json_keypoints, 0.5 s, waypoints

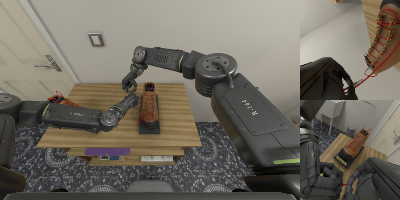R 538 102 292, -28 -13 -95, 12 98 -17, 0, tips 15 32 91, 16 44 92, 6 37 54, -9 35 48, -18 35 44. L 533 103 272, 96 17 -24, -18 98 -2, 0, tips 14 -31 90, 16 -45 92, 5 -37 55, -8 -34 50, -18 -33 46. Base. Head 0 50. Camera 132 2 718, 64 0 -77, 0 -100 0
{"right": {"points": [571.1, 117.4, 406.8, 536.8, 92.4, 294.1, 539.3, 112.0, 290.8], "thumb": [14.5, 32.5, 91.2], "index": [15.8, 43.5, 92.1], "middle": [5.8, 37.0, 54.3], "ring": [-8.5, 35.4, 48.1], "little": [-18.2, 34.7, 43.8]}, "left": {"points": [417.8, 82.6, 300.3, 530.8, 113.0, 271.7, 534.4, 93.4, 272.2], "thumb": [14.2, -31.3, 90.3], "index": [15.7, -44.6, 91.9], "middle": [5.4, -37.2, 55.3], "ring": [-8.2, -33.9, 50.5], "little": [-17.8, -32.8, 45.7]}, "base": [0.0, 0.0, 0.000], "head": [0.001, 0.874]}

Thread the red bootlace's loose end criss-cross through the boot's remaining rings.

{"right": {"points": [571.0, 117.5, 406.8, 536.3, 89.0, 294.8, 539.6, 115.6, 290.2], "thumb": [14.4, 25.8, 90.4], "index": [14.8, 53.1, 91.3], "middle": [4.8, 36.9, 59.7], "ring": [-8.4, 34.1, 53.1], "little": [-18.5, 34.1, 48.0]}, "left": {"thumb": [15.0, -35.7, 88.6], "index": [16.8, -41.5, 90.4], "middle": [5.3, -37.1, 54.8], "ring": [-8.2, -34.4, 48.6], "little": [-17.9, -34.2, 43.9]}, "base": [0.0, -0.1, 0.000], "head": [-0.001, 0.873]}
